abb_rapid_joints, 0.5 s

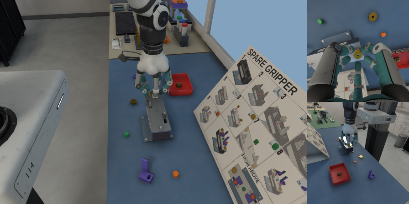R joints -44 28 116 0 35 20, 395 329 109, 0 0 -100, 91 42 0, 34, tips 0 -25 146, 24 -8 146, 15 20 147, -15 21 146, -25 -10 147. Torso joints 760. Camera 364 -261 548, 4 77 -64, 100 -6 0
MoveAbsJ [-44.3,28.3,116.4,0.0,35.1,19.6], vmax, fine, tool0;
g_MoveTo 34.0;
Set_thumb [0.0,-25.1,146.5];
Set_index [24.0,-7.8,146.3];
Set_middle [14.8,19.5,147.0];
Set_ring [-14.7,20.7,146.2];
Set_little [-25.2,-10.0,146.8];
Set_torso [760.1];

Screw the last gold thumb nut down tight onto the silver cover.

MoveAbsJ [-48.3,26.0,116.8,0.0,37.1,0.7], vmax, fine, tool0;
Set_thumb [0.0,-24.6,146.4];
Set_index [24.3,-8.1,146.5];
Set_middle [14.8,19.7,147.1];
Set_ring [-14.4,21.3,146.6];
Set_little [-23.8,-8.3,146.7];
